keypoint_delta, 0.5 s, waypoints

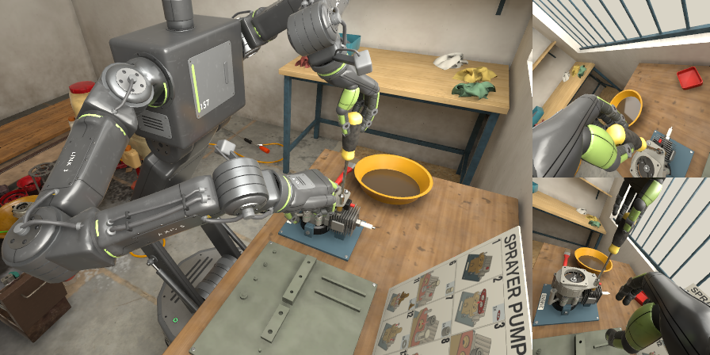R 71 433 478, 16 94 30, 84 -29 45, 46, tips 15 16 124, 24 78 125, 7 77 125, -10 41 66, -21 39 60. L 168 328 603, 0 100 2, -87 1 -48, 21, tips 16 -29 124, 22 -64 126, 4 -66 126, -12 -59 122, -28 -60 109. Base. Camera 1476, -1 60 80, 100 2 0

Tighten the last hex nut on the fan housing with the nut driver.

R501500501503498501495501497t500499500m500501500r500500500l500500500 L497501504515500531487500463t503462482i498525490m501515494r500499500l500500500 B500500500
